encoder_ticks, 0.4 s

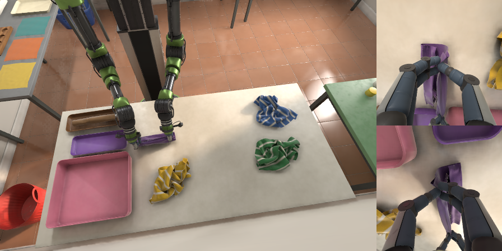R joints -19 7 84 -15 -53 -156, 552 -82 80, -1 0 -100, -100 0 1, 0, tips 0 -6 142, 12 6 144, -12 7 144. L joints -17 2 87 -14 -52 -158, 528 109 68, -1 1 -100, 100 1 -1, 0, tips 0 5 142, 12 -6 145, -12 -6 144. Torso joints 765. Base. Camera 960 175 1057, -44 5 -90, 14 99 -1
1831,2124,3002,1879,1443,270,0,0,-6,142,12,6,144,-12,7,144,1856,2072,3042,1883,1454,254,0,0,5,142,12,-6,145,-12,-6,144,765,0,0,2048

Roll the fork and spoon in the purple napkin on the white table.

1823,2091,3059,1878,1417,271,0,0,0,139,12,0,142,-12,1,142,1846,2043,3081,1878,1442,264,0,0,-3,139,12,0,142,-12,0,142,765,0,0,2048
